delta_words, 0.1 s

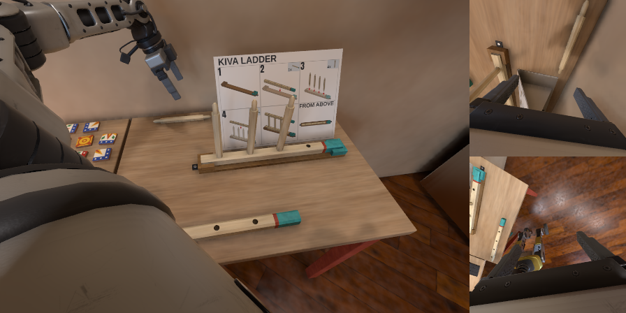R 433 8 -25, 0 100 0, 77 0 -64, 110. L -184 345 590, 32 95 2, -12 2 99, 109. Base. Head 40 50. Camera 534, 0 76 64, 100 0 0

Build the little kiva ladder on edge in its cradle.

R right 0 L left 17 down 59 away 10 tipaway 1 ccw 1 tipright 1 B500500500 E499500
